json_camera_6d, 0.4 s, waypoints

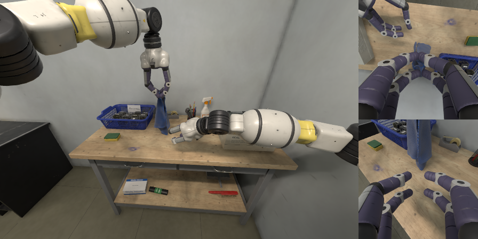R -13 86 776, -53 21 82, 76 -31 57, 35, tips 29 -30 235, 29 30 234, -29 30 234, -29 -30 234. L -115 -166 729, 5 79 62, -100 5 1, 0, tips 30 10 235, 29 -9 236, -29 -4 233, -29 23 233. Camera 558, 0 -88 -47
{"right": {"position": [-0.013, 0.086, 0.776], "rotation": [-0.379, -0.925, -0.002, 0.760, -0.313, 0.569], "gripper": 0.035, "thumb": [0.029, -0.030, 0.235], "index": [0.029, 0.030, 0.234], "middle": [-0.029, 0.030, 0.234], "ring": [-0.029, -0.030, 0.234]}, "left": {"position": [-0.115, -0.166, 0.729], "rotation": [0.025, 0.617, -0.786, -0.998, 0.054, 0.011], "gripper": 0.000, "thumb": [0.030, 0.010, 0.235], "index": [0.029, -0.009, 0.236], "middle": [-0.029, -0.004, 0.233], "ring": [-0.029, 0.023, 0.233]}}

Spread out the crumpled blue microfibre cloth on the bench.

{"right": {"position": [-0.016, 0.088, 0.775], "rotation": [-0.376, -0.927, -0.006, 0.755, -0.310, 0.578], "gripper": 0.035, "thumb": [0.029, -0.030, 0.235], "index": [0.029, 0.031, 0.234], "middle": [-0.029, 0.030, 0.234], "ring": [-0.029, -0.030, 0.234]}, "left": {"position": [-0.113, -0.165, 0.729], "rotation": [0.024, 0.618, -0.786, -0.998, 0.058, 0.015], "gripper": 0.000, "thumb": [0.030, -0.016, 0.222], "index": [0.029, 0.028, 0.215], "middle": [-0.029, 0.025, 0.217], "ring": [-0.029, -0.008, 0.220]}}
